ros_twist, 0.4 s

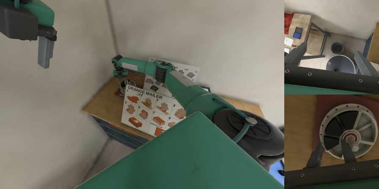R 776 -209 108, 0 0 -100, -48 -88 0, 41. L 379 99 589, 10 59 -80, 64 -66 -40, 110. Base. Head -30 49. Camera 124 -40 684, 57 -33 -75, -50 -87 0

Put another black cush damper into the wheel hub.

right_twist: {linear: {x: -0.145, y: -0.099, z: 0.097}, angular: {x: 0.00, y: 0.00, z: -0.10}}
right_gripper: {position: 0.041}
left_twist: {linear: {x: -0.001, y: 0.001, z: 0.000}, angular: {x: 0.00, y: 0.00, z: 0.00}}
left_gripper: {position: 0.110}
cmd_vel: {linear: {x: 0.000, y: 0.000}, angular: {z: 0.000}}
head: {pan: 0.00, tilt: 0.00}
